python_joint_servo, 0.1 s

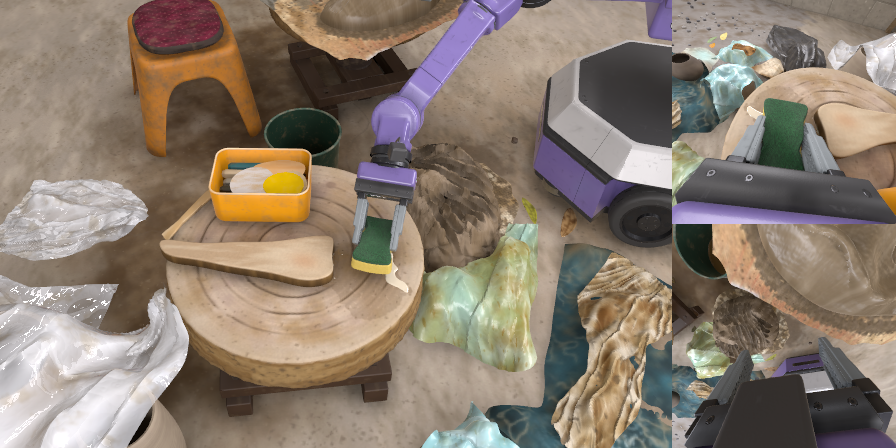R joints 110 -5 66 57 92 97 -154, 555 62 465, 0 0 -100, 0 -100 0, 94. L joints 87 -5 -58 67 17 -32 -83, 524 656 314, -3 82 -58, 100 4 1, 50. Torso joints 212. Camera 396 1337 1107, 19 -65 -74, -96 -27 0
right.servo_j([1.917, -0.081, 1.148, 1.001, 1.598, 1.687, -2.693])
right.gripper.move(0.094)
left.servo_j([1.524, -0.084, -1.021, 1.172, 0.288, -0.552, -1.451])
left.gripper.move(0.050)
torso.move(0.212)

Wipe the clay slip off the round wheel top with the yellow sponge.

right.servo_j([1.917, -0.081, 1.148, 1.002, 1.598, 1.687, -2.692])
left.servo_j([1.604, -0.070, -0.968, 1.478, 0.130, -0.078, -1.720])
left.gripper.move(0.047)
